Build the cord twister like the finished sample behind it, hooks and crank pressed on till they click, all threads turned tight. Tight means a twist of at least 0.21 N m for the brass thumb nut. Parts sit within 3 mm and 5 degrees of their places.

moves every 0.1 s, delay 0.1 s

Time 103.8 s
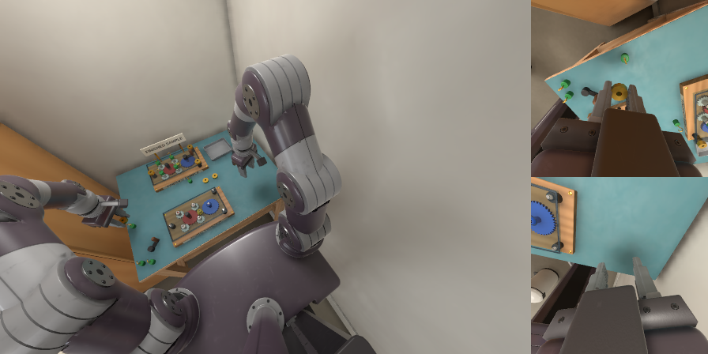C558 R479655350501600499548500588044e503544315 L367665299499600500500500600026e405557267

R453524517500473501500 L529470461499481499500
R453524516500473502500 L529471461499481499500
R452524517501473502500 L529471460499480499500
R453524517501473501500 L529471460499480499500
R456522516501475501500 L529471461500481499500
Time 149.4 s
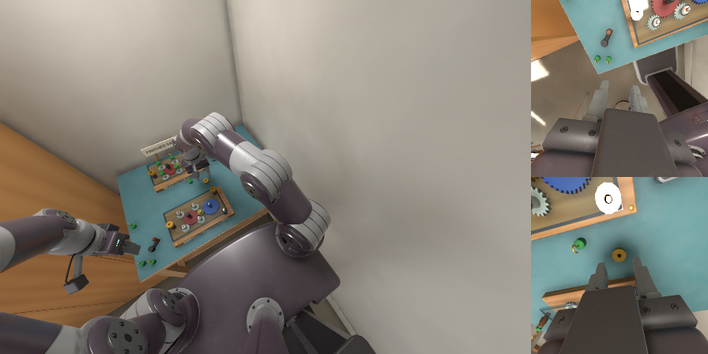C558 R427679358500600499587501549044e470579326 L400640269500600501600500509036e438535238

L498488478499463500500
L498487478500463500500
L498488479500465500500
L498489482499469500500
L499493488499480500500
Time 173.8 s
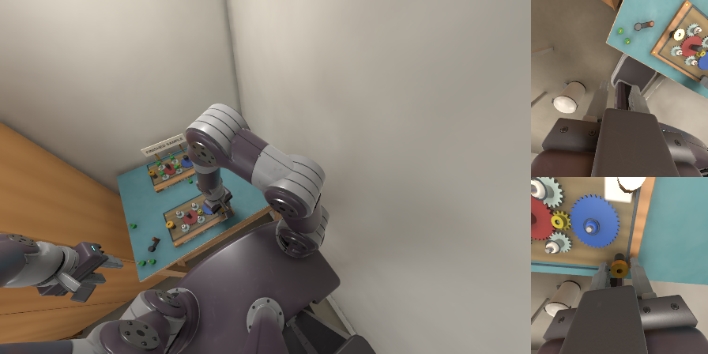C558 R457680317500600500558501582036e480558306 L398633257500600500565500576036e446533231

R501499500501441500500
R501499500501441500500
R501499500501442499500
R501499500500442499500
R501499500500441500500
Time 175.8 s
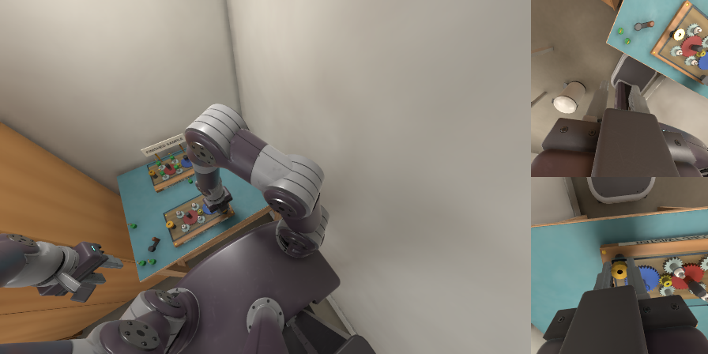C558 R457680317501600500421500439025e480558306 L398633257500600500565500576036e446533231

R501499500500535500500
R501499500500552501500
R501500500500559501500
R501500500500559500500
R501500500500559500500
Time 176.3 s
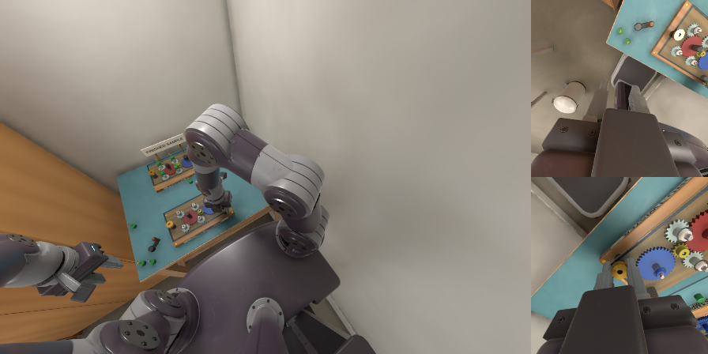C558 R456680317500600500400500509025e480558306 L398633257500600500565500576036e446533231

R501500500500559500500
R501500500500559500500
R502500500500560500500
R502500500500559500500
R502500500500560500500
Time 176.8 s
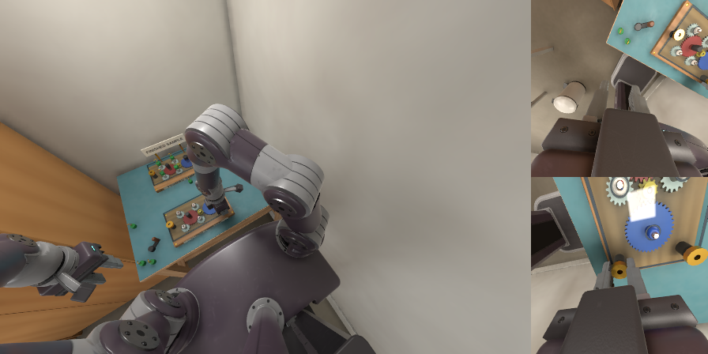C558 R456680317500600499459501591025e480558306 L398633257500600500565500576036e446533231

R502500500500559500500
R502500500500559500500
R502500499500559500500
R502500499500560500500
R502500499500559500500
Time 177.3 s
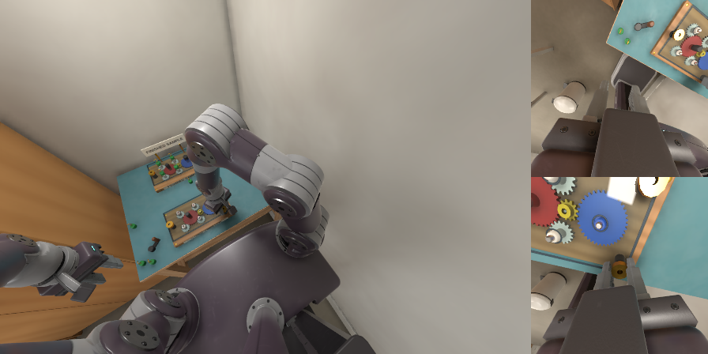C558 R456680317500600499559500581025e480558306 L398633257500600500565500576036e446533231

R502500499500559500500
R502500499500558500500
R501500499500559500500
R501500499500559500500
R501500499500559500500
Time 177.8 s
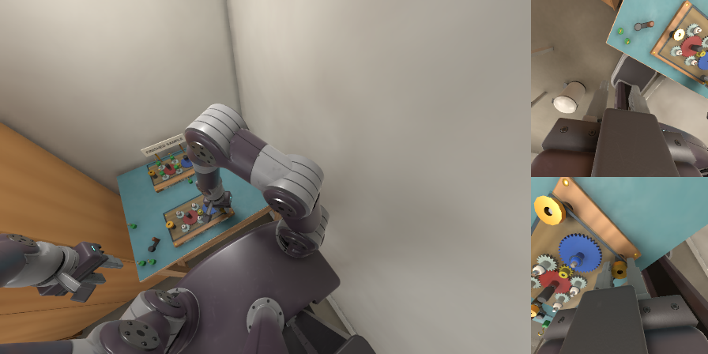C558 R456680317500600500599500488025e480558306 L398633257500600500565500576036e446533231

R501500499500560500500
R501500499500559500500
R501500499500559500500
R501500499500560500500
R501500499500559500500
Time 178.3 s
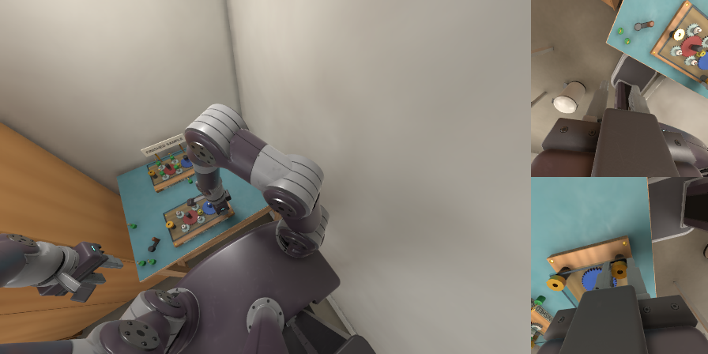C558 R456680317500600500539500408025e480558306 L398633257500600500565500576036e446533231

R501500499500547500500
R501500500500525500500
hold
hold
R501500500500498500511
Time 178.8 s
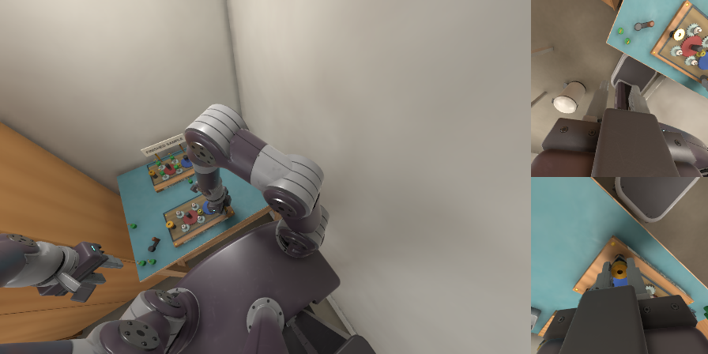C558 R456680317500600500486500401025e480559306 L398633257500600500565500576036e446533231

R501500500500493500500
R501499500500474500500
R500499500501454500500
R500499499501443500500
R501500499500442500500
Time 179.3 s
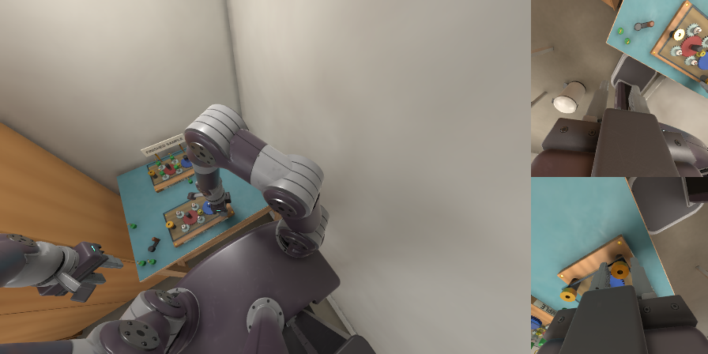C558 R456680317500600501531501405036e480558306 L398633257500600500565500576036e446533231

R501499500500442500500
R501499500500442500500
R500499500500442500500
R500500500500441499500
R501500500500441499500
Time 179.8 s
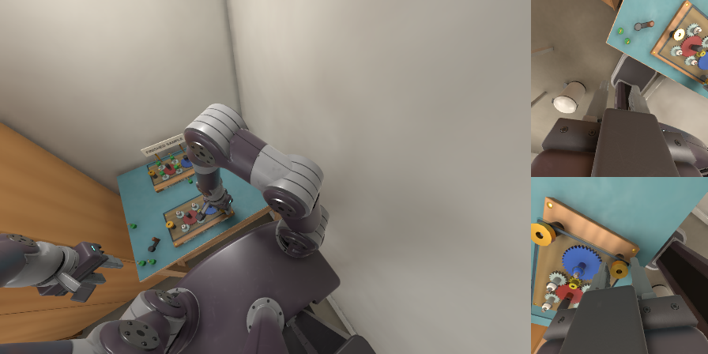C558 R456680317500600500598500480036e480558306 L398633257500600500565500576036e446533231

R501500500500442500500e503502499 Le500499500
R501499500500441500500
R501499500500441500500
R500499500500441500500
R500500500500441500500
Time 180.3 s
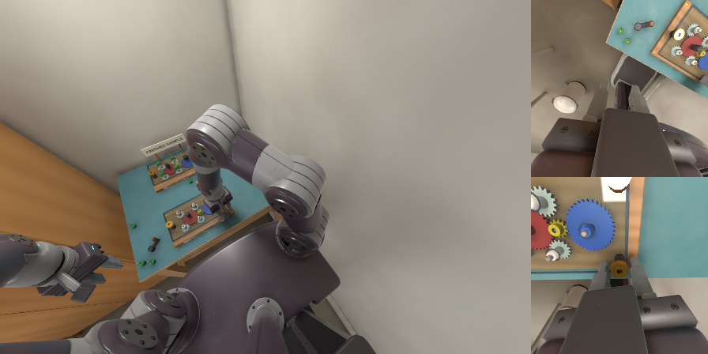C558 R457680317500600500567500575036e480558306 L398633257500600500565500576036e446533231

R500499500500441500500
R501499500500442500500
R501499500501442500500
R501500500501441500500
R501500500500441499500
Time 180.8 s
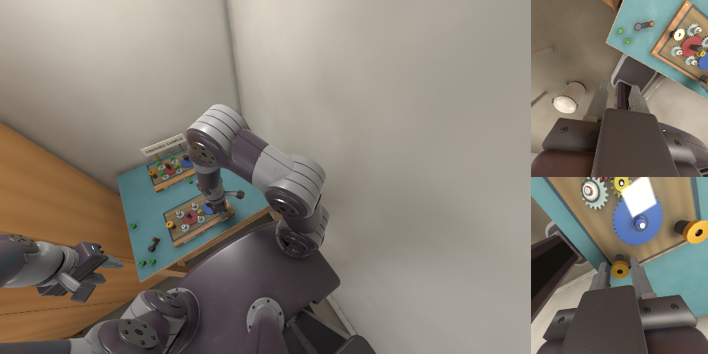C558 R456680317500600500468500595036e481559306 L398633257500600500565500576036e446533231

R501499500500442499500
R501499500500441500500
R501499499500441500500
R501500499500441500500
R501500500500441500500
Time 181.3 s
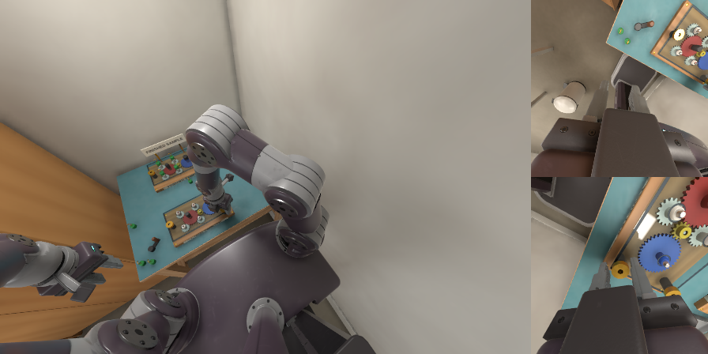C558 R457680317501600500402501519036e480559306 L398633257500600500565500576036e446533231

R501499500500442500500
R500499500500445500500
R500499500500465501500
R501500500500486501500
hold
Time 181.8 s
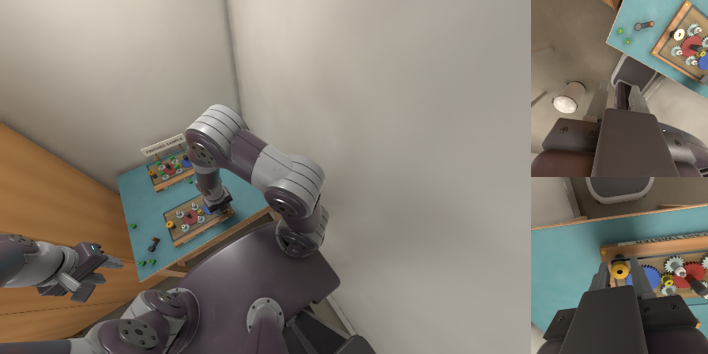C558 R456680317500600500420500440036e480559306 L398633257500600500565500576036e446533231

hold
R500499500500500500464
hold
hold
hold
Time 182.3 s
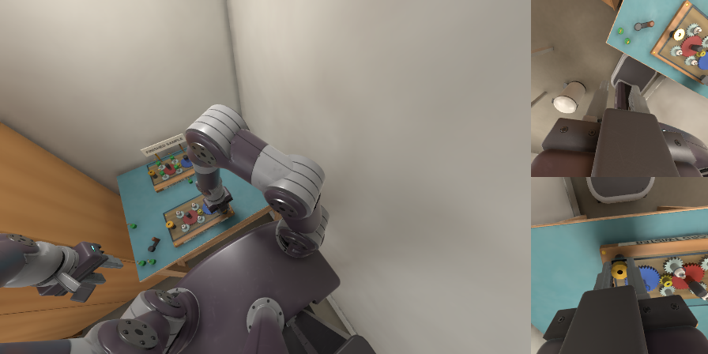C558 R456680317500600500420500439025e480559306 L398633257500600500565500576036e446533231

R501499500500504500500
R501499500500523500500
R501499500500543500500
R501499500500553500500
R501499500500555500500
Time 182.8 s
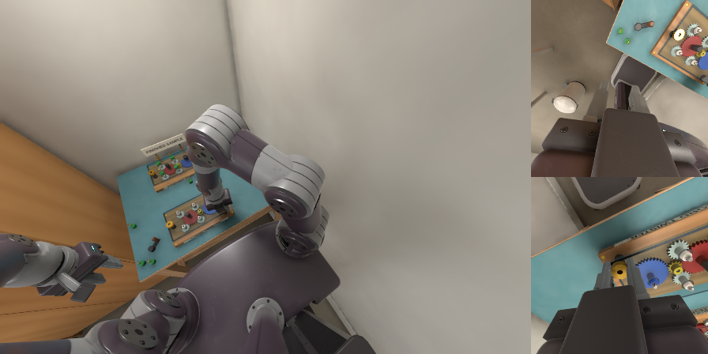C558 R456680317500600500403500475025e480559306 L398633257500600500565500576036e446533231

R501499500500557500500
R501499500500556500500
R501500500500556500500
R502500500500557500500
R502500500500557500500
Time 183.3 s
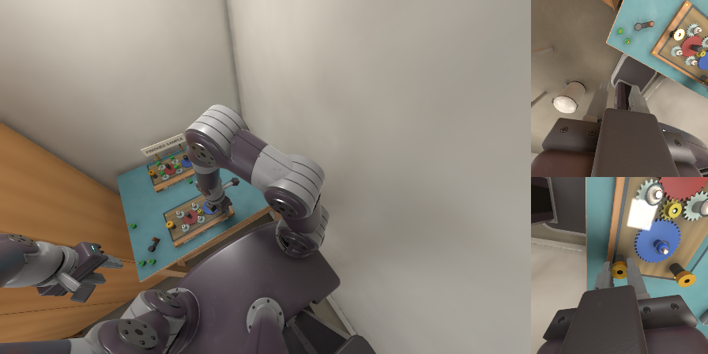C558 R456680317500600500427500568025e480559306 L398633257500600500565500576036e446533231

R502500500500556501500
R502500500500557501500
R502500500500556500500
R502500500500556500500
R502500499500556500500
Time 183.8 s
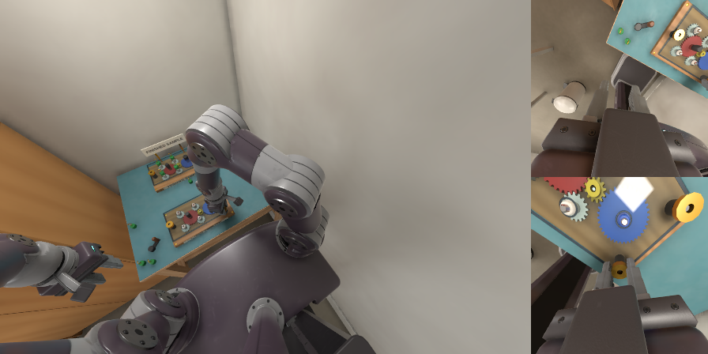C558 R456680317500600500519500598025e480559306 L398633257500600500565500576036e446533231

R502500499500557500500
R502500499500556500500
R502500499500556501500
R502500499500556501500
R502500499500556500500
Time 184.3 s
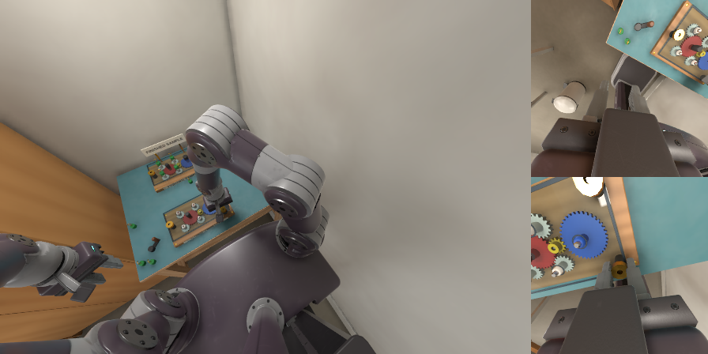C558 R456680317500600500593500537025e480559306 L398633257500600500565500576036e446533231

R501500499500556500500
R501500499500555501500
R501500499500552501500
R501500499500533501500
R501500499500513501500
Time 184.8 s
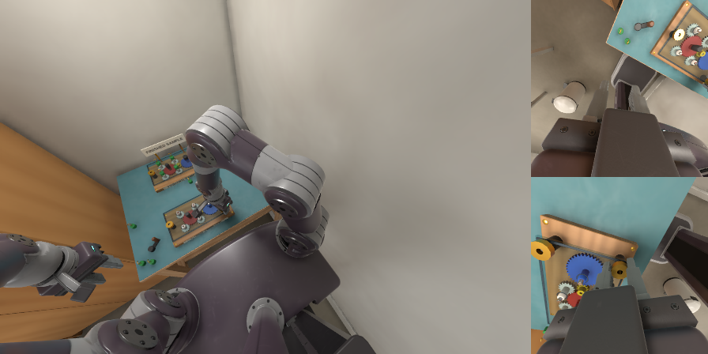C558 R456680317500600500584500446025e480559305 L398633257500600500565500576036e446533231

hold
hold
R501500499500515501500
R501500499500527501500
R501500499500522501500
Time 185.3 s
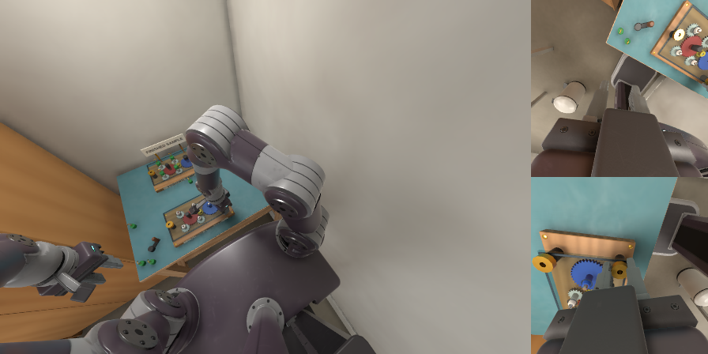C558 R457680317500600500572500431025e480559305 L398633257500600500565500576036e446533231

hold
hold
hold
R501500499500510500500
R501500499500518500500
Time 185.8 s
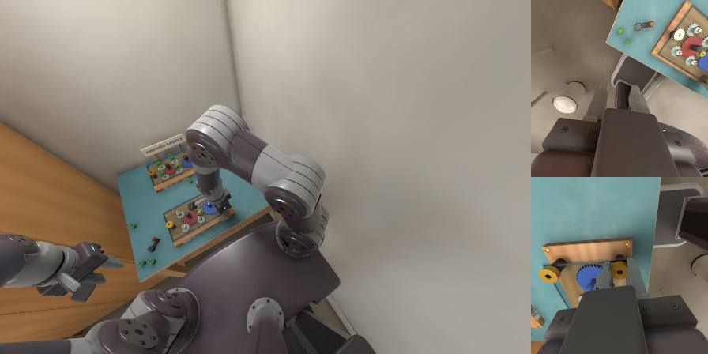C558 R456680317500600500562500422025e480559305 L398633257500600500565500576036e446533231

R501500499500514500500
hold
hold
R501499499500501500511 L499513503500497500500e487499508
R501498499e500499500 L496528507500493500500e470499517
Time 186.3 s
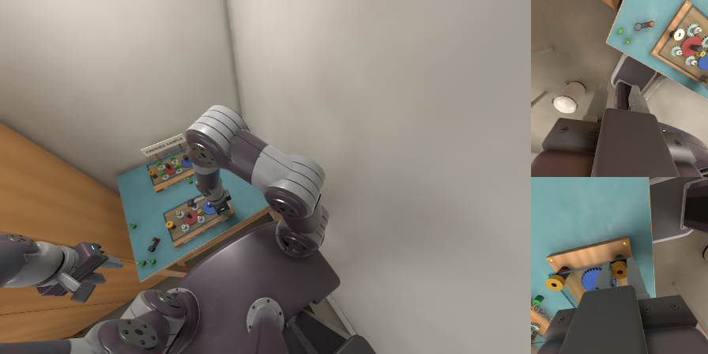C558 R456680317500600500549500413025e480559305 L398634257500600500565500576036e446533231

R500495500 L493543510500489500500e457505526
R500491500 L492552512500486500500e451514531
R501481500 L492556514500485501500e448523535
R501470500 L492555514501485501500e451528535
R504459501 L493553513501486501500e454532533
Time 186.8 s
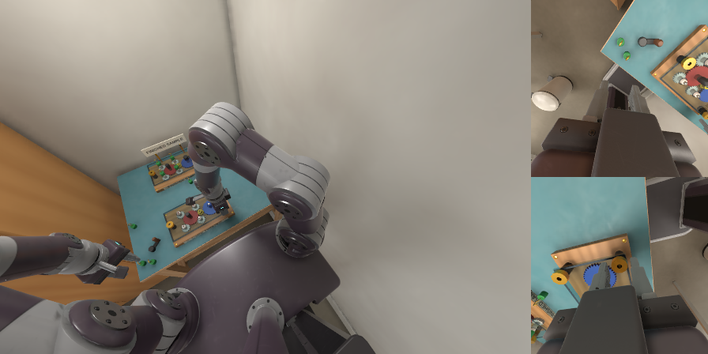C558 R457675317500600500549500413036e483557304 L394659263501600499548501588036e425538244

R509454502500500500500 L494549512501487501500e461534529
R521457505 L495539509501490501500e471530523
R534465508500496500500 L497527506500493501500e481522515
R545473511500485499500 L499512503500496501500e491511507
R552478513500473499500 L501504501e497503502
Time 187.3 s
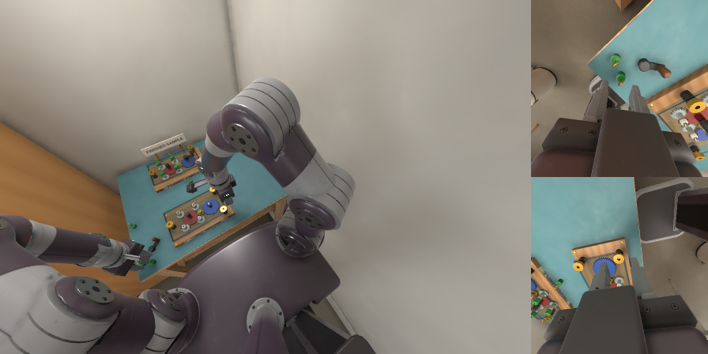C558 R466655320499600500553501415036e500543298 L391679268501600499531501595036e407553258

R555480514500466499500 Le499500501
R555480513500465498500 L501499500
R556480513500465498500
R555480513500465498500
R557480514500464498500
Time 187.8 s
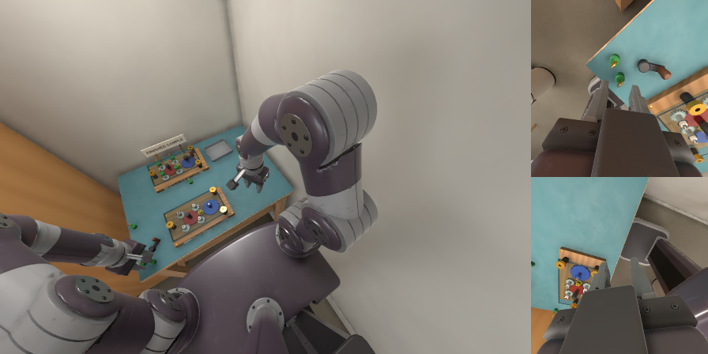C558 R493645327498600499591501458036e518536291 L391680268500600499530501595036e405555259

R556480514501465498500
R553482513500467498500
R548483512500470498500
R537487509500477498500
R526491506500484498500
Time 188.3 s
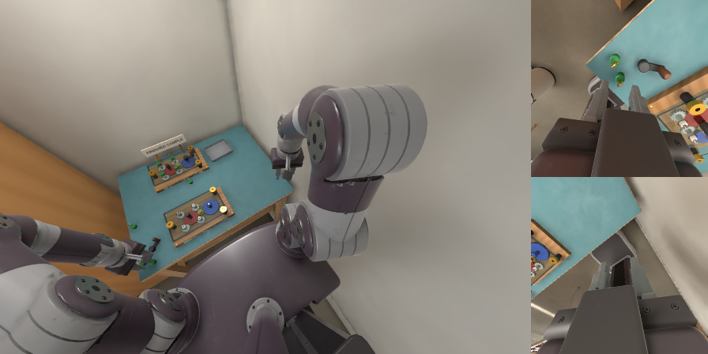C558 R518636334498600500599502514036e525534282 L391680268500600499530501595036e405555259

R514496503500491498500
R506498501
hold
hold
hold
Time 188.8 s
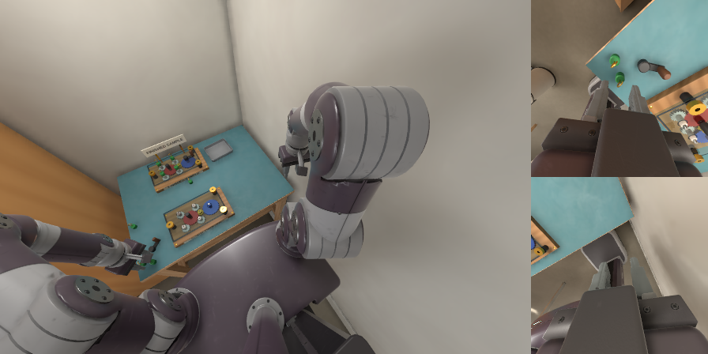C558 R523634335500600500597500525036e525533282 L391680268500600499530501595036e405555259

hold
hold
L500500500
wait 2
L500499500
hold
Re500505496 L500504500e502505499
L501513500
L501521500
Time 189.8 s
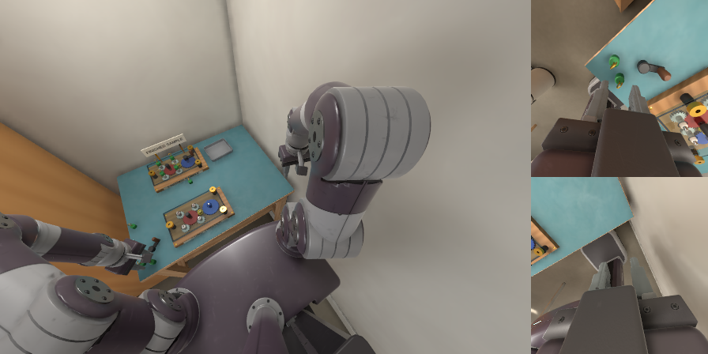C558 R523633335500600499597500525036e525533281 L390680268500600499530501595036e405554259

R500499500 L501524500
L500523500
L501517499e493516504
Re500502498 L501510499e498511501
L501504500e500505500
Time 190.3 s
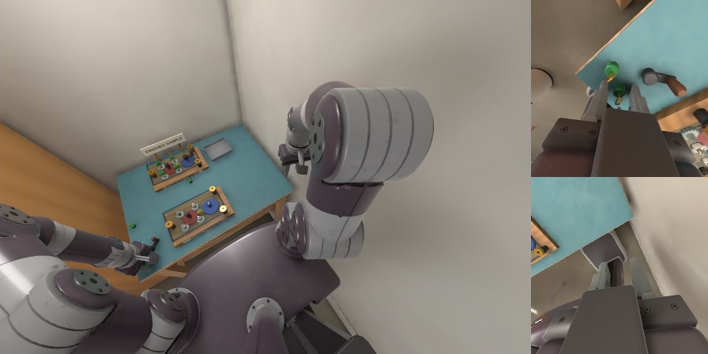C558 R523632335500600500597500525036e525533280 L391690268500600499530501595036e401563262

Le500501500
hold
hold
L500499499501500500464
hold
L500499499500500500500
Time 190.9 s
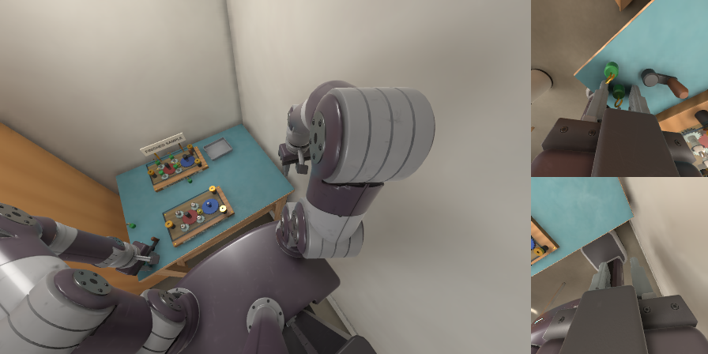C558 R523632335500600500597500525036e525533280 L391690268500600500530500595025e400564263

hold
L501493500
L501482501
L504473504500496500500
L509470509500488500500
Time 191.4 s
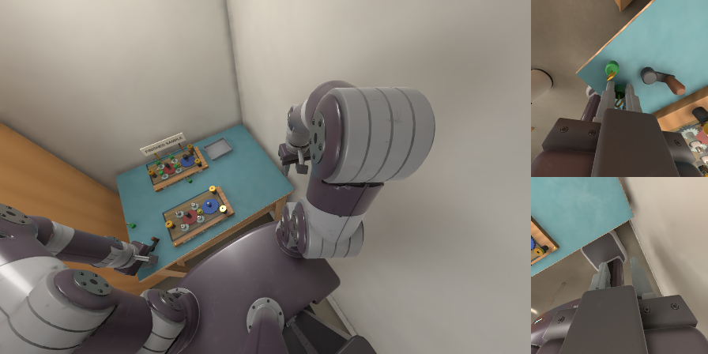C558 R523632335500600499597500525036e525533280 L391687268500600500530500595018e402561262

L514475515500479500500
L518482520500472499500
L520490524501468499500
L521495524501467499500
L521496525501466500500
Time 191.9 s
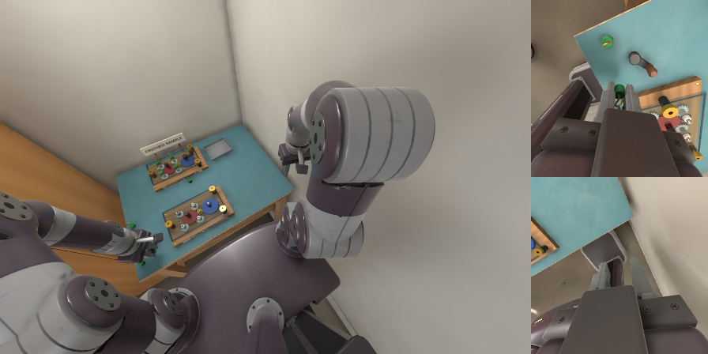C558 R523632335500600500597500525036e525533280 L398676277500600499493501600018e413552263

L521496524501466499500
L522497524501465499500
L521497524500466499500
L521497525500466500500
L521497525501466500500
